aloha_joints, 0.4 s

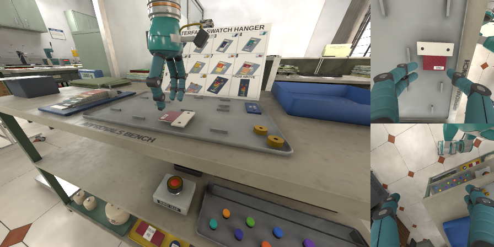R joints 116 94 -39 137 134 -107 -8, 286 -240 256, 0 -1 -100, 0 100 -1, 126, tips 0 -75 146, 12 74 147, -12 74 147. L joints 101 101 -74 140 -84 78 -95, 352 284 58, 0 0 -100, -94 -35 0, 57, tips 0 38 146, 12 -37 147, -12 -37 147. Torso joints 367. Base. Camera 161 61 138, 66 60 -45, 67 -74 0
[1.756, 1.755, -1.287, 2.449, -1.474, 1.359, -1.664, 0.45, 0.000, 0.038, 0.146, 0.012, -0.037, 0.147, -0.012, -0.037, 0.147, 2.028, 1.637, -0.679, 2.395, 2.340, -1.870, -0.141, 1.00, 0.000, -0.075, 0.146, 0.012, 0.074, 0.147, -0.012, 0.074, 0.147, 0.367, 0.000, 0.000, 0.000]

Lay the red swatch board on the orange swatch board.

[1.721, 1.737, -1.303, 2.453, -1.523, 1.329, -1.643, 0.44, 0.000, 0.037, 0.146, 0.012, -0.036, 0.147, -0.012, -0.036, 0.147, 2.027, 1.637, -0.679, 2.395, 2.340, -1.870, -0.141, 1.00, 0.000, -0.075, 0.146, 0.012, 0.074, 0.147, -0.012, 0.074, 0.147, 0.367, 0.000, 0.000, 0.000]
